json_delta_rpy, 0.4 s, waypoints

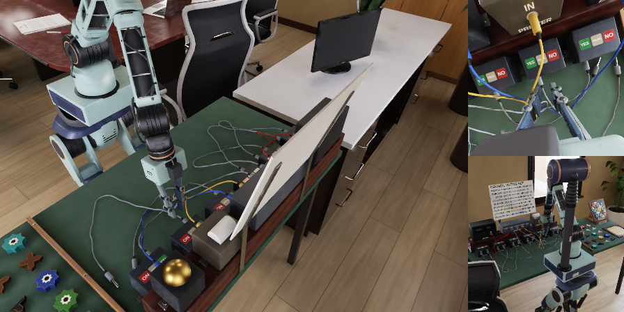R 547 -147 97, 18 -2 -98, -8 -100 1, 23. Base. Camera 1016 -535 833, -43 60 -67, 79 61 3

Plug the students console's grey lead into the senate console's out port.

{"arm": {"position": {"x": -32.5, "y": -67.8, "z": 35.4}, "rotation": {"roll": 0.0, "pitch": 0.3, "yaw": -15.1}}, "base": {"forward": 0.1, "left": -0.1, "turn_left": 0.0}}
